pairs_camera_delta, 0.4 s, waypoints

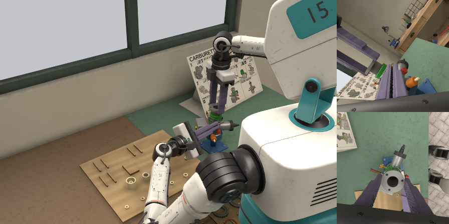R 185 -22 1334, -1 84 55, 36 51 -78, 57. L 177 53 1324, 77 -35 54, 43 90 -2, 3. Base. Camera 914, 1 -83 -55

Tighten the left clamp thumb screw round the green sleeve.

R: position x=+0 y=+0 z=+0 rotation rx=+0.2 ry=+0.0 rz=+0.1 grip=-10 | L: position x=-1 y=-1 z=+2 rotation rx=+30.0 ry=-13.0 rz=+21.0 grip=-3 | base forward=+0 left=+0 turn_left=+0.0
